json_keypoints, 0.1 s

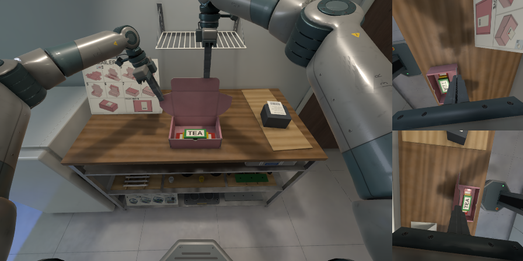R 729 -43 303, -9 0 -100, -100 0 9, 0. L 728 164 191, 0 -31 -95, 100 0 0, 2. Base. Head 0 47. Camera 136 1 604, 68 0 -73, 0 -100 0
{"right": {"points": [739.8, -42.9, 422.3, 739.4, -43.0, 301.8, 719.5, -43.0, 303.6]}, "left": {"points": [727.9, 201.2, 305.3, 738.8, 164.5, 191.0, 716.8, 164.4, 191.0]}, "base": [0.0, 0.0, 0.000], "head": [0.000, 0.820]}

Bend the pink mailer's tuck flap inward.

{"right": {"points": [719.5, -42.1, 413.5, 718.7, -42.1, 293.1, 698.7, -42.2, 294.9]}, "left": {"points": [728.2, 201.3, 304.2, 738.0, 164.8, 189.9, 718.0, 164.7, 190.0]}}
